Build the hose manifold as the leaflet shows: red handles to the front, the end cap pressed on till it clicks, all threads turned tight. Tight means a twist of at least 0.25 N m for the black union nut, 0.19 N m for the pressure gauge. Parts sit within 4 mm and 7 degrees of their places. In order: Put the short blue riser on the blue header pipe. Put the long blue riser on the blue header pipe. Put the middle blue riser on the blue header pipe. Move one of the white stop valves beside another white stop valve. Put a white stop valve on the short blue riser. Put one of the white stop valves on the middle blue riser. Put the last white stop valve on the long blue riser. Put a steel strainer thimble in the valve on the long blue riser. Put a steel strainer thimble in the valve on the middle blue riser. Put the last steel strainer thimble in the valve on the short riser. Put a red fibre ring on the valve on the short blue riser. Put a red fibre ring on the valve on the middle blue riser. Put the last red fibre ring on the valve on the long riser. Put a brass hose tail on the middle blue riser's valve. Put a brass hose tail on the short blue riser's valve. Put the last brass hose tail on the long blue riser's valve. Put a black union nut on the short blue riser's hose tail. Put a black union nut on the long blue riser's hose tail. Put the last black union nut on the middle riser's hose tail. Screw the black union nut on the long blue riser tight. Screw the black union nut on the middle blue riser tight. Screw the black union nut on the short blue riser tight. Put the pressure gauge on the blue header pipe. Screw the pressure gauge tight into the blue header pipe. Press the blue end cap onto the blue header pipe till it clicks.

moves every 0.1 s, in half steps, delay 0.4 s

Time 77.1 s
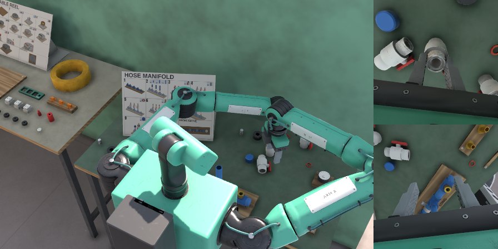C546 R570802503499600500524500403060e626742430 L574845555500600500575500566029e482777550

R578486564e494502528
R570486571e487496544
R562488577e484500552
R559490579e480502562
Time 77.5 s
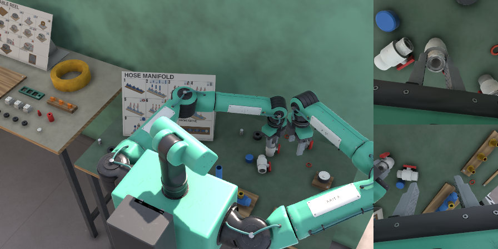C546 R590799512499600499524500403060e628746428 L574845555500600500575500566029e482777550

R553492579 L497498497
R549498575503500497500 L497494497500502500500
R537508560 L494468497500512500500
R524516541 L489438497500526500500
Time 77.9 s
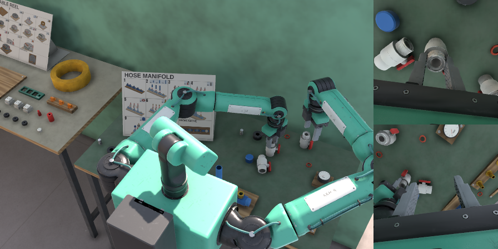C546 R606797528499600499524499403060e625745438 L574845555500600500575500566029e482777550

R510510521 L470416493500540500500
L451410487500548500500
L427422483497550500500
L411440478499552501500
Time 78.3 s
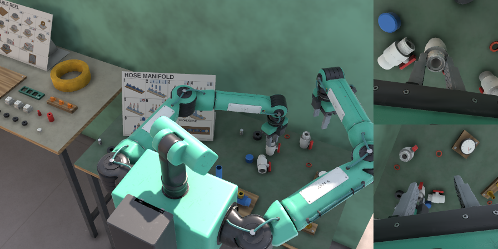C546 R615799541499600500524500403060e621747448 L574838554500600500581500558029e481774551

L400458476499552501500
L393470474499554501500
L391478473499552501500
L391478473499552501500
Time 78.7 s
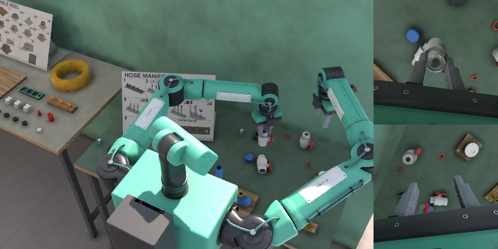C546 R615799542500600500524500403060e621748449 L560822551500600501597499525029e466765557

L391478473499552501500
L391478473497554503500
L391480473497554503500e408496507
L391480473499552501500e404498503
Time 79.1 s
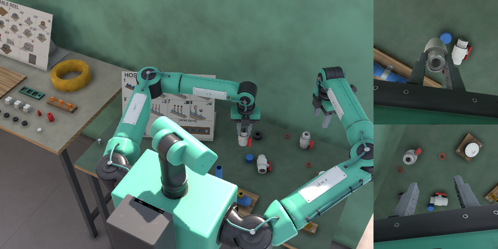C546 R615799542500600500524500403060e621748449 L537817545501600501599499485029e445762564

R499498499 L391478473499552501500e402502498
L391478473499552501500e405504493
L394480473499552501500e404506488
L394482473499552501500e404510483
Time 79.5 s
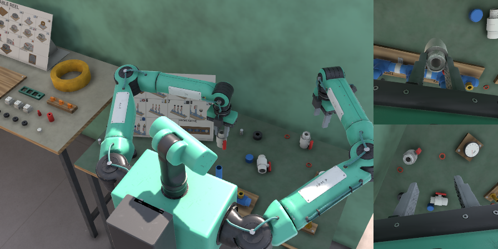C546 R615799542500600500524500403060e621748449 L514813540501600501585500448029e424761565

L395484474499552501500e404512477
L404490474499548501500e410514474
L422502479499540501500e428516476
L443512483499530501500
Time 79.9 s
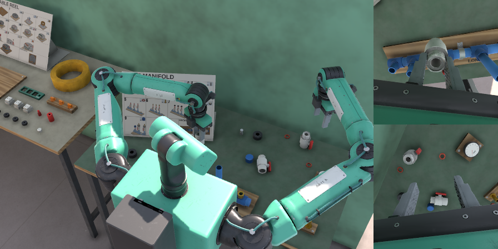C546 R615799542500600500524500403060e621748449 L491808535501600501558500419029e403762563

L470512490499516501500
hold
hold
hold
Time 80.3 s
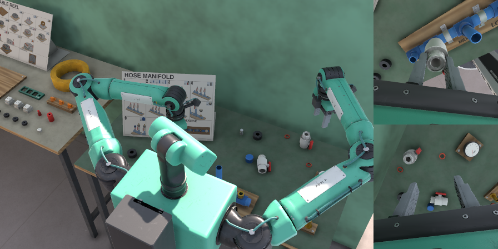C546 R615799542500600500524500403060e621748449 L474809530501600500532500405029e386765558

L499498499
hold
L490500496
L480506491500498500500
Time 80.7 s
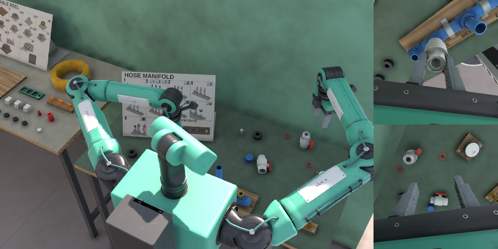C546 R615799542500600500524500403060e621748449 L473810530500600500529500404029e385766557

L473514490500496500500
L473518490
L482520493
L492520494
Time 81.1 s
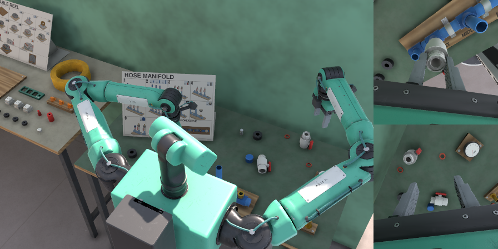C546 R615799542500600500524500403060e621748449 L471810530500600500530500405029e383766556

L499518496
L500516497
L500516497
L499516499
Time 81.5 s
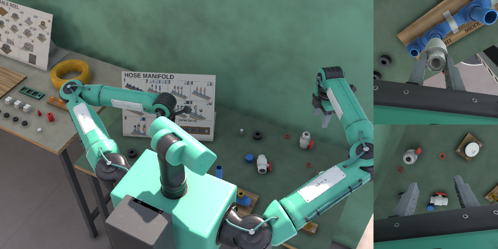C546 R615799542500600500524500403060e621748449 L467815528500600500531500405029e379769554

L499516499
L500518497
L500514497
hold
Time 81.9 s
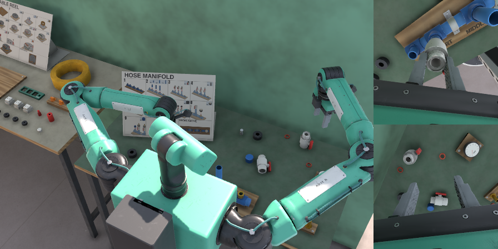C546 R615799542500600500524500403060e621748449 L467819528500600500531500405029e378771555

hold
L499502499500500500517
hold
hold
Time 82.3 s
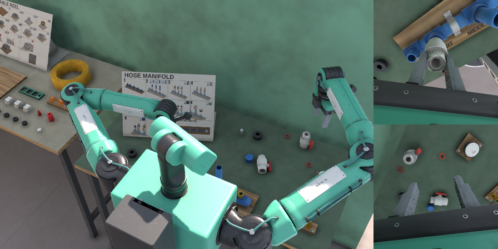C546 R615799542500600500524500403060e621748449 L467822528500600500531500405029e378773555

hold
L500498497
hold
L501494499500500500493
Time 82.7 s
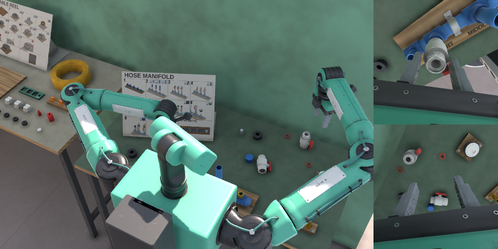C546 R615799542500600500524500403060e621748449 L467822528500600500531500405046e378773555

L506474500500498503500
L514456503499492504500e530470510
L542472511496484510500
L569498519494476514500
L582516520493472518500
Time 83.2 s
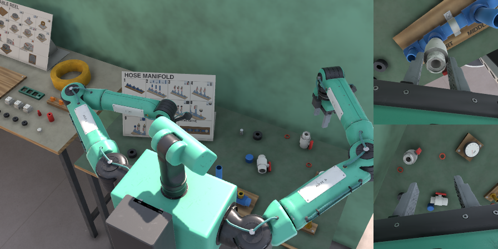C546 R615799542500600500524500403060e621748449 L467820528499600500532500405039e380772555

L582522520491472517500
L578526519490472516500
L578526519490470516500e599508517
L581528519490470516500e595510513
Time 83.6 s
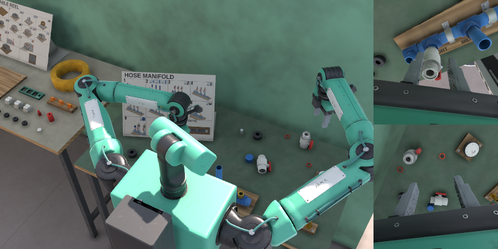C546 R615799542500600500524500403060e621748449 L481818532490599494547500412039e398768562

L581526519490472513500e592516507
L582526517489472511500e583522505
L581526519489472511500e582526500
L579528517486472511500e581528496
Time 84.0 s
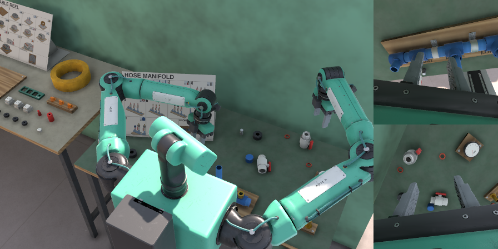C546 R615799542500600500524500403060e621748449 L498824537480596483565500424039e419770566

L582528517484472510500e579528492
L583526519486472508500
L583526519486470508500
L582526517484470507500
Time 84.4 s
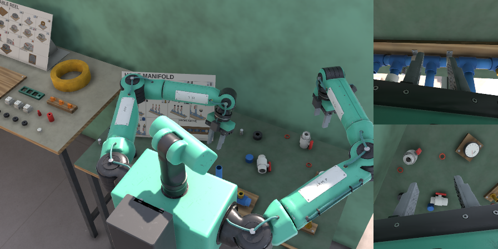C546 R615799542500600500524500403060e621748449 L516830541475592468580500439039e437775566

L585524517483472506500
L583524519484472504500
L583528519484472504500
L582530517483472503500
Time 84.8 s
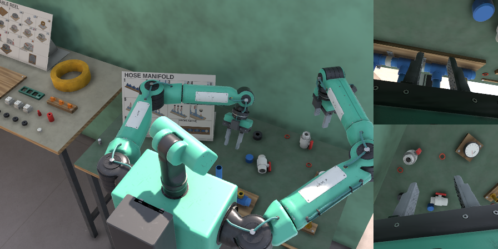C546 R615799542500600500524500403060e621748449 L535836545478585452591501458039e455781563

L575532516483472503500
L558534513487476501500
L542534509489480500500
L520520503
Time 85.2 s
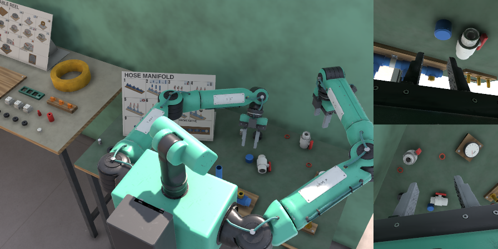C546 R615799542500600500524500403060e621748449 L554842549486577437598500478039e473790555

hold
hold
hold
hold
